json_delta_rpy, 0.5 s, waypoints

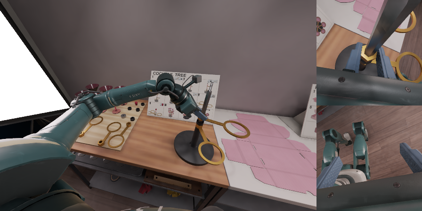R 215 -250 306, 0 0 -100, 0 -100 0, 110. L 494 18 216, 33 -68 -66, -90 -44 0, 27. Base. Head 25 34. Camera 109 38 496, 75 35 -56, 43 -90 0

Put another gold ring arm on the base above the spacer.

{"right": {"position": {"x": 0.3, "y": 0.1, "z": -0.1}}, "left": {"position": {"x": -0.1, "y": 0.0, "z": -14.4}, "rotation": {"roll": 0.0, "pitch": -0.1, "yaw": 0.0}, "grip": 0.00}, "base": {"forward": 0.0, "left": 0.2, "turn_left": 0.0}}
